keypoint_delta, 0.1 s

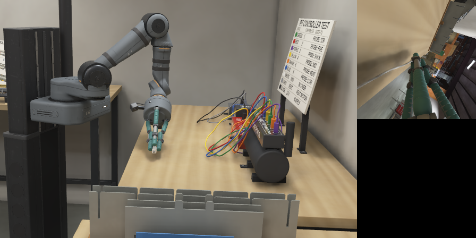R -65 443 1442, -1 51 -86, 86 -44 -27, 16. Base. Camera 1347, 1 23 97, 100 -3 0

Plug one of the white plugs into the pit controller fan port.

R539474515512503503483517510 B500500500
